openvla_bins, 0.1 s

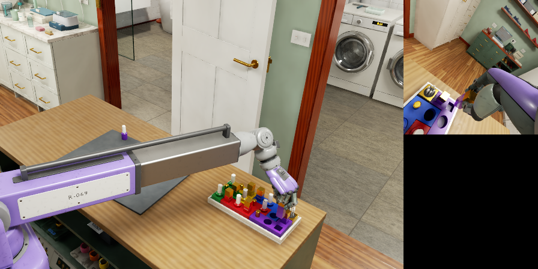R 264 221 1268, -5 85 52, 76 37 -54, 17, tips 16 31 122, 23 63 123, 6 64 122, -8 29 64, -17 31 57. Base. Camera 982, 5 -85 -52

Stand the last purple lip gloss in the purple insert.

128 137 133 128 128 128 8 128 128 128 128 128 128 128 128 128 128 128 128 128 128 128 128 128 128
